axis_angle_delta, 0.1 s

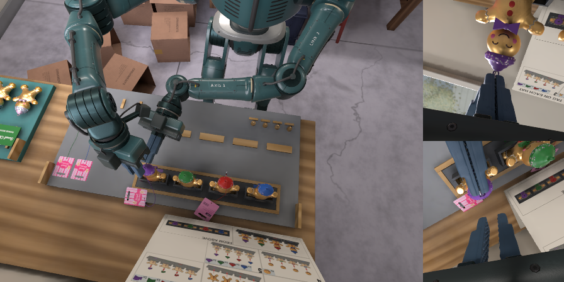R 638 -221 203, 28 15 -95, 19 96 21, 13. L 594 -214 167, 96 -20 -17, 20 98 -1, 1. Base. Camera 733 -22 746, -35 -6 -94, -17 98 1

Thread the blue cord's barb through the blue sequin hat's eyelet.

right position: 0.1 -2.8 3.0; rotation: 0.22 -0.51 -0.83 0.2
left position: -0.6 0.0 0.0; rotation: 0.66 -0.19 0.72 0.1; gripper: 0.0
base: 0.0 0.0 0.0
